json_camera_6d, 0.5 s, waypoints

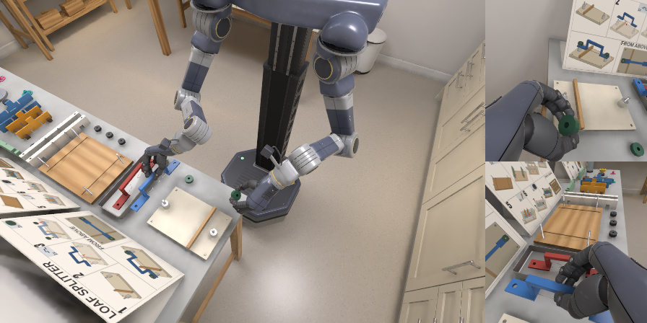R -302 44 841, -31 87 38, -86 -43 28, 9, tips 15 33 124, 24 57 125, 6 57 126, -10 40 59, -21 40 53. L -18 103 774, -66 7 75, 32 -87 37, 22, tips 15 -29 124, 23 -65 125, 5 -66 125, -10 -43 56, -22 -42 51. Base. Camera 847, 1 -55 -84
{"right": {"position": [-0.302, 0.044, 0.841], "rotation": [-0.401, 0.238, -0.885, -0.862, -0.426, 0.276], "gripper": 0.009, "thumb": [0.015, 0.033, 0.124], "index": [0.024, 0.057, 0.125], "middle": [0.006, 0.057, 0.126], "ring": [-0.010, 0.040, 0.059], "little": [-0.021, 0.040, 0.053]}, "left": {"position": [-0.018, 0.103, 0.774], "rotation": [-0.681, -0.482, -0.552, 0.319, -0.873, 0.369], "gripper": 0.022, "thumb": [0.015, -0.029, 0.124], "index": [0.023, -0.065, 0.125], "middle": [0.005, -0.066, 0.125], "ring": [-0.010, -0.043, 0.056], "little": [-0.022, -0.042, 0.051]}, "base": [0.000, 0.000, 0.000]}

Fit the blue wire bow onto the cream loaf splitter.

{"right": {"position": [-0.302, 0.034, 0.825], "rotation": [-0.400, 0.238, -0.885, -0.862, -0.427, 0.275], "gripper": 0.000, "thumb": [0.016, 0.051, 0.118], "index": [0.022, 0.048, 0.122], "middle": [0.005, 0.047, 0.121], "ring": [-0.010, 0.042, 0.056], "little": [-0.021, 0.041, 0.052]}, "left": {"position": [-0.018, 0.103, 0.774], "rotation": [-0.681, -0.482, -0.551, 0.319, -0.873, 0.369], "gripper": 0.007, "thumb": [0.016, -0.054, 0.115], "index": [0.021, -0.052, 0.121], "middle": [0.005, -0.054, 0.120], "ring": [-0.011, -0.043, 0.056], "little": [-0.022, -0.042, 0.050]}, "base": [0.000, 0.000, 0.000]}
